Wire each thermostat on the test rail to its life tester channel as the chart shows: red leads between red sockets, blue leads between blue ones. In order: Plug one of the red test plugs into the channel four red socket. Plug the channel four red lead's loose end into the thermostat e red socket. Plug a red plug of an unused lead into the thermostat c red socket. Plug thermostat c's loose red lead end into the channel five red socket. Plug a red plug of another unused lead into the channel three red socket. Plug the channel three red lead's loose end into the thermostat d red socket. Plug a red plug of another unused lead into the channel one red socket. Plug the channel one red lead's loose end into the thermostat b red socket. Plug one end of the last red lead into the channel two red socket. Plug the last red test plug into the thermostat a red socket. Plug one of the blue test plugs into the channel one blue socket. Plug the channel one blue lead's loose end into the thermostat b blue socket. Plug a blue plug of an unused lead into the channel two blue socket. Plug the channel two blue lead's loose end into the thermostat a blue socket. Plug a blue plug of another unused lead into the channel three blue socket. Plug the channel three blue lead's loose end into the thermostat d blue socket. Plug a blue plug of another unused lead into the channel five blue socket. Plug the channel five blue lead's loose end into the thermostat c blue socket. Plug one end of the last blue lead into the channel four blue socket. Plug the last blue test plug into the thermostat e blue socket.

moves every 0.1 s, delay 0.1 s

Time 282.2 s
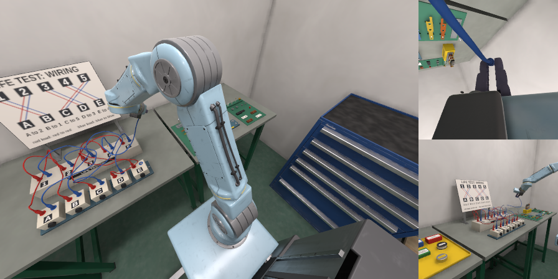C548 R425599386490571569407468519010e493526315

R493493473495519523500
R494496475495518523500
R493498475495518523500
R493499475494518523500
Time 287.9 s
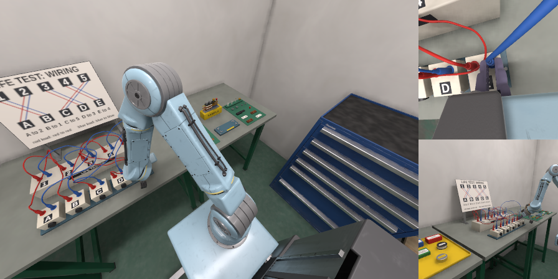C548 R415649348457570557581502558010e472540325

hold
hold
R501497498
R503489493
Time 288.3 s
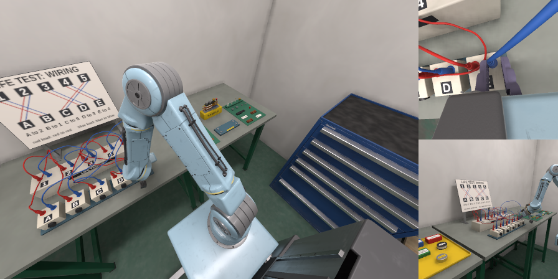C548 R415648348457570557581502558021e472539324

R504479490e514484480
R505470491501499500500
R504461493
R503452496
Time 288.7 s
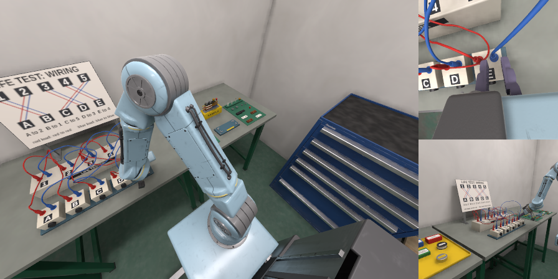C548 R416637344457570558581502559021e482530314

R502453497498500499500
R501461499497501497500
R500466500496500497500
R499468499495500497500
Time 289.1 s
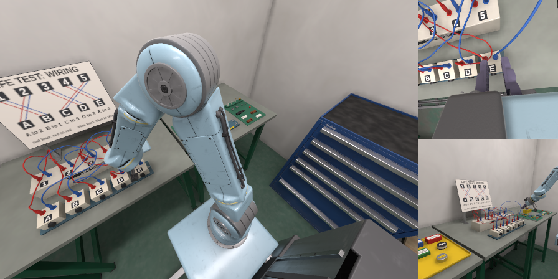C548 R417616343459573555581502558021e495523303

R497469496495500496500
R493472491494500495500
R491475489494500495500
R487476485493500495500
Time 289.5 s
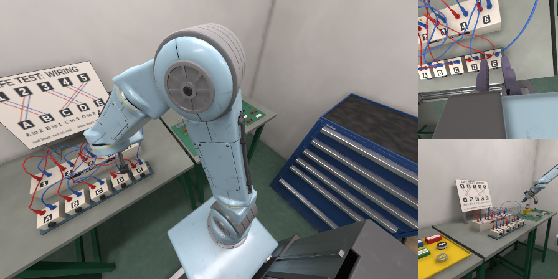C548 R415605340463579549581501558021e501521299

R476481473491499494500
R466488464490499492500
R464495463491500493500e469511518
R468500467493500495500
